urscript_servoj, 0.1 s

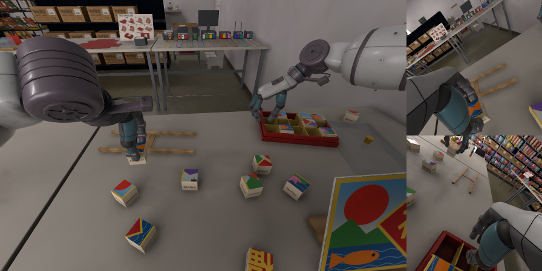R joints -20 108 49 94 130 -56 -57, 727 -448 58, 0 0 -100, 46 89 0, 25, tips 21 35 153, 30 81 155, 5 80 154. L joints 131 43 -85 130 61 -85 76, 640 30 119, 0 0 -100, -98 20 0, 40, tips 21 -28 153, 30 -88 154, 5 -88 154. Torso joints 252. Base. Camera 267 -28 430, 73 -25 -63, -33 -94 0
servoj([-0.3427, 1.8910, 0.8483, 1.6353, 2.2710, -0.9695, -0.9965]) # right
rq_move(202) # right
set_thumb([0.021, 0.035, 0.153]) # right
set_index([0.030, 0.081, 0.155]) # right
set_middle([0.005, 0.080, 0.154]) # right
servoj([2.2921, 0.7512, -1.4820, 2.2763, 1.0711, -1.4844, 1.3341]) # left
rq_move(170) # left
set_thumb([0.021, -0.028, 0.153]) # left
set_index([0.030, -0.088, 0.154]) # left
set_middle([0.005, -0.088, 0.154]) # left
set_torso([0.252])
set_base([0.000, 0.000, 0.0000])

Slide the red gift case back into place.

servoj([-0.3525, 1.8919, 0.8461, 1.6348, 2.2728, -0.9595, -1.0039]) # right
rq_move(208) # right
set_thumb([0.021, 0.036, 0.153]) # right
set_index([0.030, 0.079, 0.154]) # right
set_middle([0.005, 0.079, 0.154]) # right
rq_move(201) # left
set_thumb([0.022, -0.038, 0.151]) # left
set_index([0.030, -0.082, 0.153]) # left
set_middle([0.005, -0.085, 0.153]) # left
set_base([0.000, 0.000, -0.0001])
